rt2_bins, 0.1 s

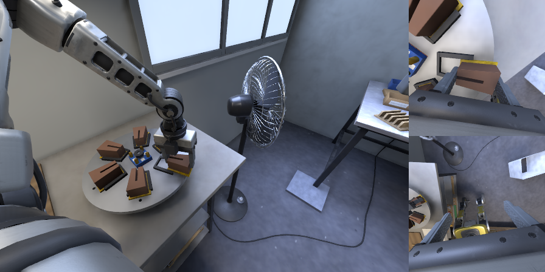R 376 -149 1286, 0 0 -100, 0 -100 0, 110. L 361 263 967, 0 -1 -100, 25 -97 1, 74. Base. Head 28 41. Camera 115 40 1352, 67 36 -65, 47 -88 0

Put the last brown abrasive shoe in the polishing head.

0 128 128 128 128 128 128 0 126 135 128 128 128 128 108 128 128 128 128 128
